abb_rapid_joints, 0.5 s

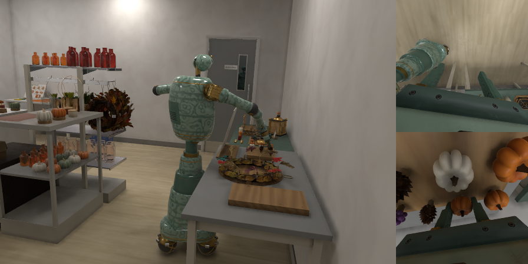R joints 73 19 -112 53 74 -61 110, 608 -257 60, 38 -27 -88, 60 80 2, 42. L joints -67 60 81 131 135 -130 2, 196 500 324, 0 0 -100, 83 55 0, 80. Torso joints 456. Base. Camera -1073 -1949 683, 49 85 -22, 87 -49 4
T_ROB_R: MoveAbsJ [73.0,19.4,-112.2,52.7,73.9,-60.8,110.3], vmax, fine, tool0;
T_ROB_R: g_MoveTo 42.5;
T_ROB_L: MoveAbsJ [-67.0,59.8,81.3,130.7,135.2,-129.9,1.5], vmax, fine, tool0;
T_ROB_L: g_MoveTo 79.9;
Set_torso [455.8];
Set_base [0.0,0.0,0.0];

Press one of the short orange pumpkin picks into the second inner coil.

T_ROB_R: MoveAbsJ [76.9,23.1,-111.3,60.7,75.3,-66.1,113.3], vmax, fine, tool0;
T_ROB_R: g_MoveTo 32.2;
T_ROB_L: MoveAbsJ [-67.0,59.7,81.4,130.8,135.2,-129.9,1.5], vmax, fine, tool0;
